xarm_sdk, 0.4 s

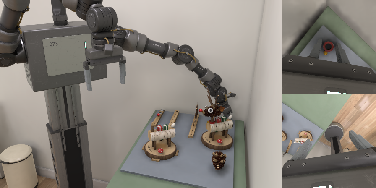R 527 4 1353, 0 0 -100, 0 -100 0, 110. L 336 866 882, 16 39 -91, 93 -37 0, 40. Base. Camera 1314 -322 1662, -80 47 -38, 51 86 -2
right.set_servo_cartesian([527.1, 4.2, 1352.5, 180.0, 0.0, 0.0])
right.set_gripper_position(850)
left.set_servo_cartesian([336.2, 866.0, 881.8, 179.7, -24.8, 68.6])
left.set_gripper_position(309)
base.move(0.0, 0.0, 0.0)

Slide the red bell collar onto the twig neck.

right.set_servo_cartesian([527.0, 4.1, 1352.6, 180.0, 0.0, 0.0])
left.set_servo_cartesian([336.5, 865.7, 876.8, 179.7, -24.8, 68.6])
